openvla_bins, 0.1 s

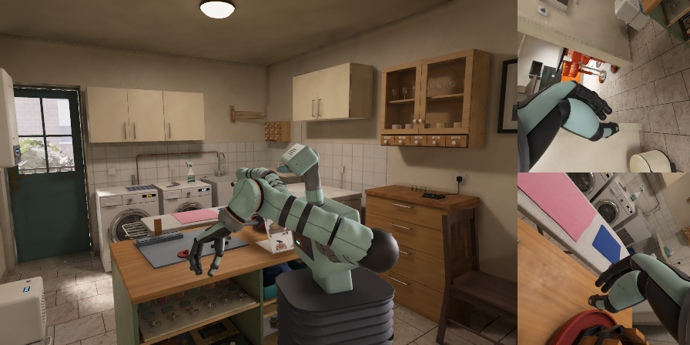R -114 173 2026, 13 98 16, -30 -12 95, 15, tips 13 26 105, 18 53 105, 3 53 105. L -122 223 705, -11 97 -22, 95 4 -31, 15, tips 13 -26 105, 17 -54 105, 4 -53 105. Base. Camera 1474, -1 -99 -12

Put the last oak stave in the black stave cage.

128 128 128 128 128 128 48 128 128 128 128 128 128 128 128 128 129 128 128 128 128 128 47 128 128 128 128 128 128 128 128 128 133 130 130
